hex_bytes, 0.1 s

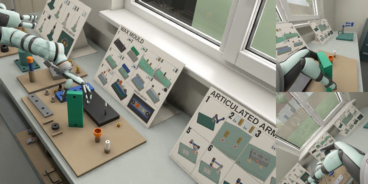R -304 326 782, -8 18 98, 92 40 1, 81, tips 13 -10 103, 18 89 104, 3 90 105. L -172 691 865, -1 79 -61, -100 -1 0, 80, tips 13 7 104, 18 -86 105, 3 -85 105. Camera 827, 5 59 81, 100 -9 0

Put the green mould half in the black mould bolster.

8008008008008008000008008008008008008008008008007C87F48328178C77EF000800800800800800800800800800
